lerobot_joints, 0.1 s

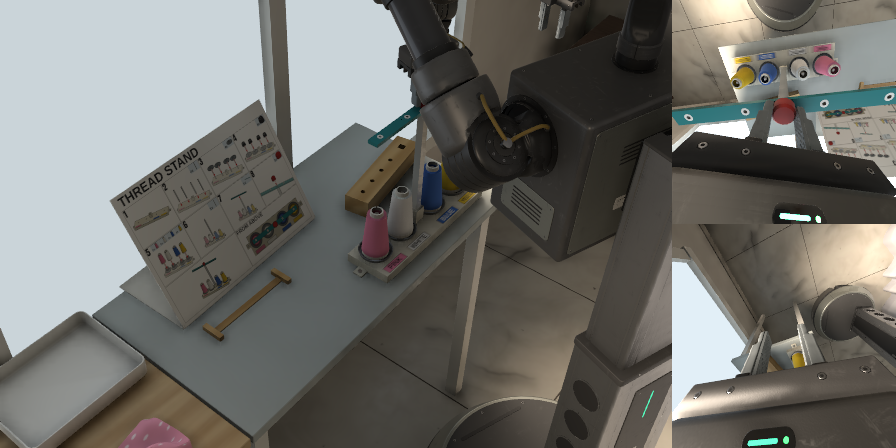R joints 120 37 -127 96 -70 21 -135, 549 -341 327, 0 0 -100, -99 -17 0, 38. L joints 132 6 -128 116 -44 25 -166, 449 86 348, 0 0 -100, 2 100 0, 30. Torso joints 803. Camera -676 965 1309, 63 -38 -68, -51 -86 0
{"right_j1.pos": 119.9, "right_j2.pos": 37.3, "right_j3.pos": -126.7, "right_j4.pos": 96.2, "right_j5.pos": -70.0, "right_j6.pos": 21.2, "right_j7.pos": -134.8, "right_grip.pos": 35, "left_j1.pos": 131.8, "left_j2.pos": 5.9, "left_j3.pos": -128.4, "left_j4.pos": 115.8, "left_j5.pos": -43.9, "left_j6.pos": 24.5, "left_j7.pos": -165.7, "left_grip.pos": 27, "t1.pos": 803.2}

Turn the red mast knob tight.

{"right_j1.pos": 119.9, "right_j2.pos": 37.4, "right_j3.pos": -126.7, "right_j4.pos": 96.2, "right_j5.pos": -70.0, "right_j6.pos": 21.2, "right_j7.pos": -134.8, "right_grip.pos": 35, "left_j1.pos": 131.7, "left_j2.pos": 5.9, "left_j3.pos": -128.4, "left_j4.pos": 115.8, "left_j5.pos": -43.9, "left_j6.pos": 24.5, "left_j7.pos": -165.7, "left_grip.pos": 40, "t1.pos": 803.2}
